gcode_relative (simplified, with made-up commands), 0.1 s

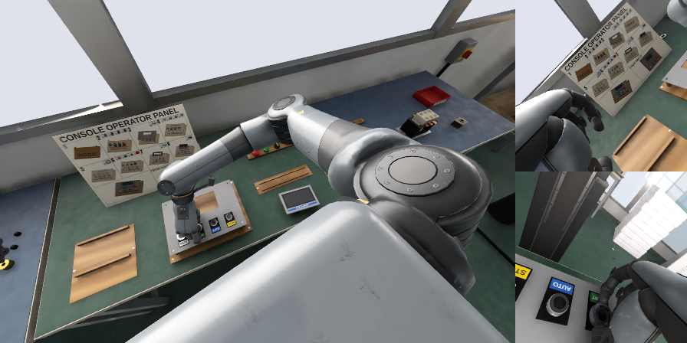R 376 39 56, -1 1 -100, -87 49 1, 15, tips 17 24 108, 26 68 109, 6 44 75, -13 41 67. L 419 392 291, 0 0 -100, -91 42 0, 19, tips 18 -21 108, 26 -70 109, 6 -44 75, -13 -40 67. Base. Head -33 57. Camera 109 -39 715, 45 -29 -84, -54 -84 0

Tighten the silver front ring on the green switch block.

T1 G91 G1 X-1.7 Y-0.5 Z-0.9 A-0.1 B-0.1 C12.4 S11.9
T1 M100 (index) -0.2 3.2 -0.8
T2 G91 G1 X0.0 Y0.0 Z0.0 A0.0 B0.0 C0.0 S19.5
